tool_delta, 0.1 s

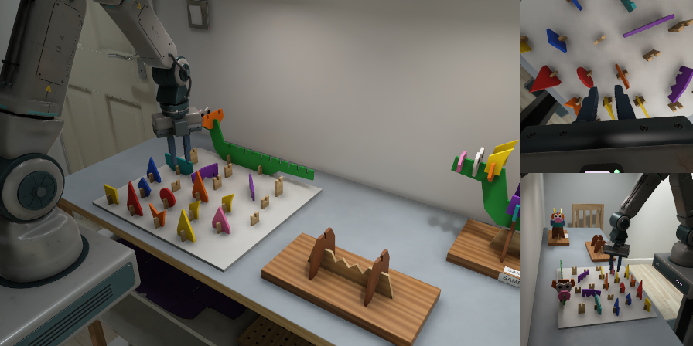R -211 513 1029, 0 100 0, 91 0 41, 24. Base. Camera 653, -1 48 88, 100 2 0

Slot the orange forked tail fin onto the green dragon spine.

R466473513500500481500 B500500500
